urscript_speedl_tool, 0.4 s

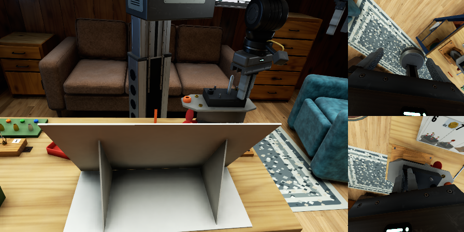R 221 274 573, 0 100 0, -83 0 -57, 9. L 565 116 796, 0 100 0, -80 0 -61, 110. Base. Camera 484, 4 54 84, 100 -8 0

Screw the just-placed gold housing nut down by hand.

speedl(in_tool([-0.002, -0.001, 0.000, 0.00, 0.01, 2.18]), a=5) # right
rq_move(254) # right
speedl(in_tool([0.000, 0.000, 0.000, 0.00, 0.00, 0.00]), a=5) # left
rq_move(0) # left
set_base([0.000, 0.000, 0.000])
